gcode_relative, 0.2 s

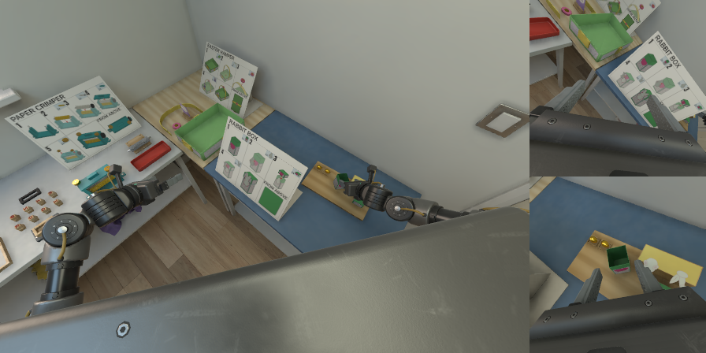R 459 -460 873, 69 -10 -72, -15 -99 0, 59. L 538 251 1024, 68 -46 -56, -31 -88 35, 110. Camera 117 -15 1625, 51 -11 -85, -21 -98 0

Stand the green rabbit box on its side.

T1 G91 G1 X-0.4 Y-0.3 Z-0.2 A0.0 B0.0 C0.0 S58.4
T2 G91 G1 X0.0 Y-0.1 Z0.0
